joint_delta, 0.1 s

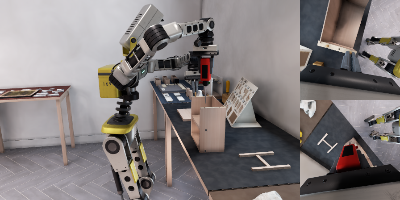R joints 135 28 -112 84 -52 96 154, 443 -139 1240, 1 0 -100, -97 23 -1, 42. L joints 83 53 -70 120 96 -88 -7, 389 144 1074, 8 -28 -96, -96 -28 0, 6. Torso joints 464. Base. Camera 420 -1414 1432, -19 95 -25, 98 18 -3

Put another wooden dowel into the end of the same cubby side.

R499499500496500501498490 L488501494501487510497494 B500500500
